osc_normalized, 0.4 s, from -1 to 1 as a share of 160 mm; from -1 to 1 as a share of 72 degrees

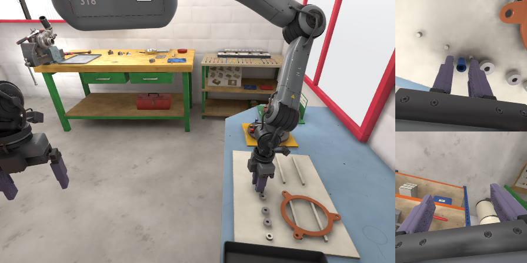R 307 -243 259, 0 0 -100, 0 100 0, 94. L 271 374 36, 0 0 -100, 99 -17 0, 28. Base. Camera 753 -5 613, -82 25 -52, 30 95 -1

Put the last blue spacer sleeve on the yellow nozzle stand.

[0.000, 0.000, 0.000, 0.000, 0.000, 0.000, -1.00, 0.001, 0.001, -0.007, 0.000, 0.000, 0.000, 1.00, 0.000, 0.000, 0.000]
